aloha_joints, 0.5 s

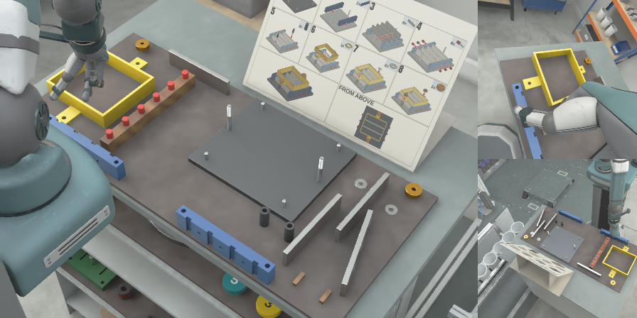R joints -35 38 127 4 5, 358 231 132, -39 -21 -90, 78 45 -44, 3, tips 74 21 110, 20 38 112, 6 40 64. Torso joints 835. Base. Camera -243 -621 1079, 52 42 -74, 63 -78 0
[-0.611, 0.664, 2.225, 0.063, 0.093, 0.03, 0.074, 0.021, 0.110, 0.020, 0.038, 0.112, 0.006, 0.040, 0.064, 0.835, 0.000, 0.000, 0.000]

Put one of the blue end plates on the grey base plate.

[-0.610, 0.753, 2.069, 0.322, 0.099, 0.03, 0.074, 0.021, 0.110, 0.020, 0.038, 0.112, 0.006, 0.040, 0.064, 0.835, 0.000, 0.000, 0.000]
